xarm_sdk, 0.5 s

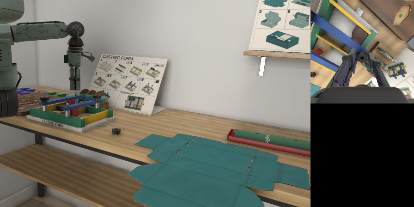R 661 103 980, 0 0 -100, 81 59 0, 31. Base. Camera -207 -740 1173, 87 44 -22, 46 -89 6
arm.set_servo_cartesian([661.2, 102.6, 980.3, -179.9, -0.1, 126.1])
arm.set_gripper_position(218)
base.move(0.0, 0.0, 0.0)

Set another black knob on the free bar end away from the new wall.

arm.set_servo_cartesian([661.1, 102.4, 963.1, -179.9, -0.2, 125.9])
arm.set_gripper_position(0)
base.move(0.0, 0.1, 0.0)
